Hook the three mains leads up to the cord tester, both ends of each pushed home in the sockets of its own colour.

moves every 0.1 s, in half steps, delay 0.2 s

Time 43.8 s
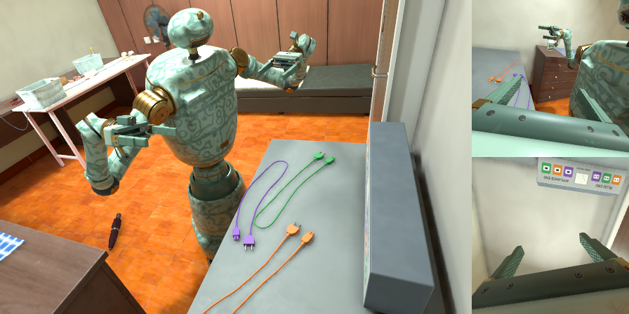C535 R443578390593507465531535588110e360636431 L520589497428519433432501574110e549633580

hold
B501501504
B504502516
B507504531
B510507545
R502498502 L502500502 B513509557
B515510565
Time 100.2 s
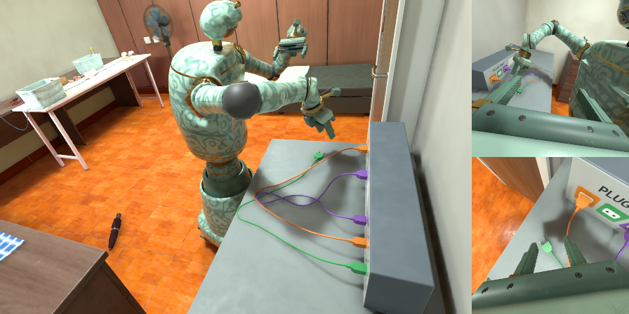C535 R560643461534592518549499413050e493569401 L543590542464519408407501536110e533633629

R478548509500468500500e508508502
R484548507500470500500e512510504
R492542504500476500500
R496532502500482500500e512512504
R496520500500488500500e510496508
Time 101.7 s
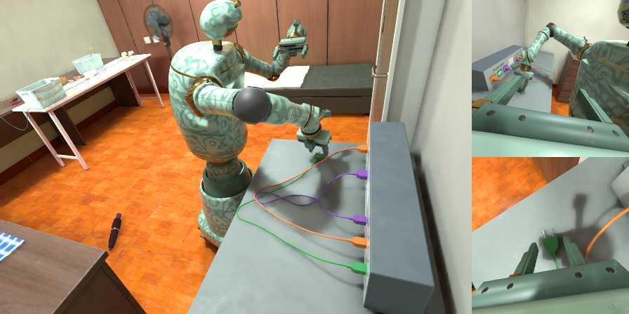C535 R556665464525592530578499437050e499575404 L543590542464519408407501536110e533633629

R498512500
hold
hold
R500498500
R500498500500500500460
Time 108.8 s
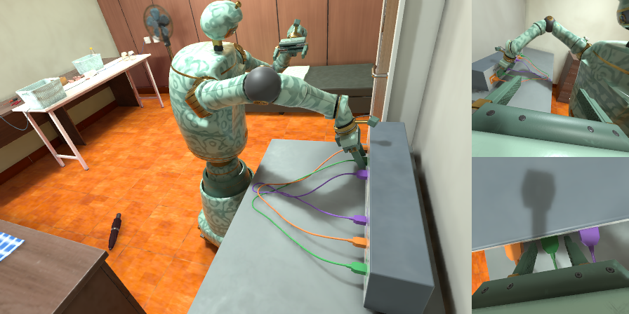C535 R584654431538591484464498407053e507566412 L543589542464519408407501536110e533633629

R476446509e469484481
R458430515e459474479
R447428520e451464482
R435432526e450458488
R435444526e454462491
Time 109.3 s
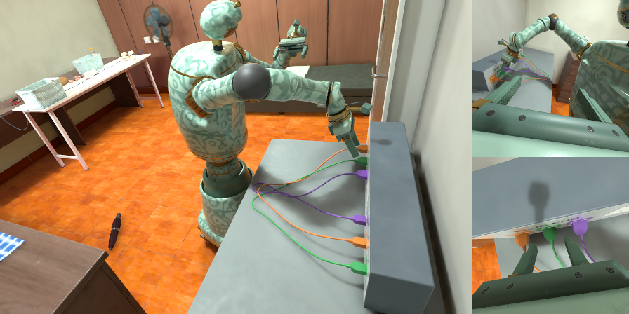C535 R576640434538591484464499407053e498559408 L543589542464519409407501537110e533633629

R445462520e464474493
R464480513e478486495
R484492507
hold
hold
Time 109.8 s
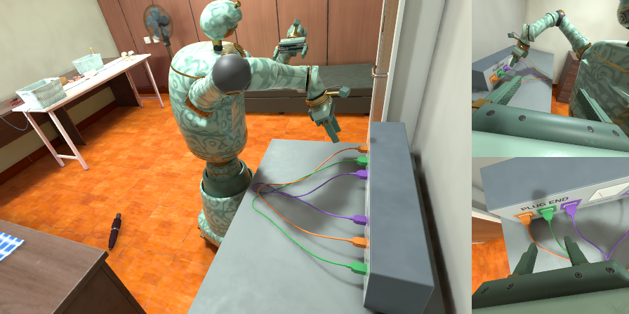C535 R564631439538591484464498407053e490553406 L543589542464519408407501537110e533633629

hold
hold
hold
hold
hold
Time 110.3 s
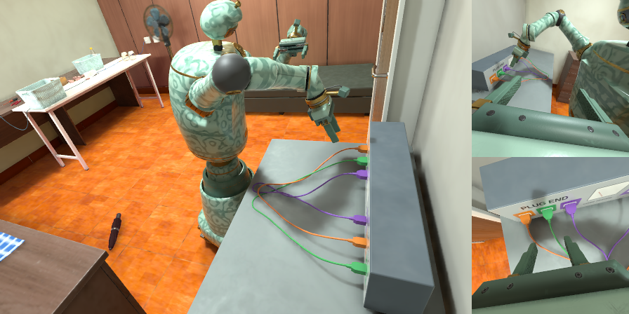C535 R564631439538591484464498407053e490553407 L543589542464519408407501536110e533633629

hold
hold
hold
hold
hold
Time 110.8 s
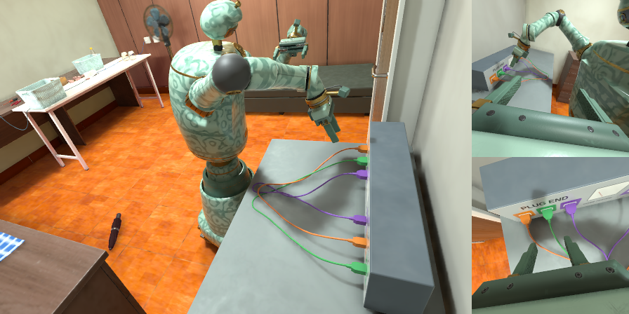C535 R564631439538591484464498407053e490553407 L543589542464519408407501536110e533633629

done
